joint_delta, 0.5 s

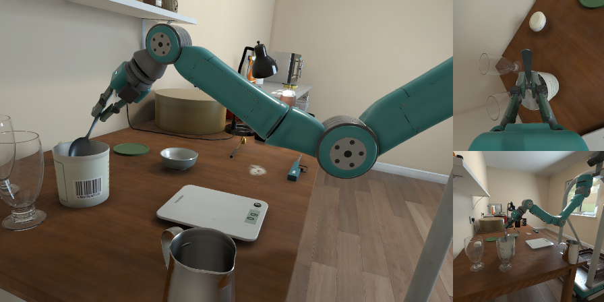R joints -8 42 77 -3 -73 55, 1154 113 195, 72 6 -69, -50 -66 -57, 9. Camera 657 636 351, 31 -90 -32, -93 -36 9

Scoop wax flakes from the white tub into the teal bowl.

R482471481473582413491
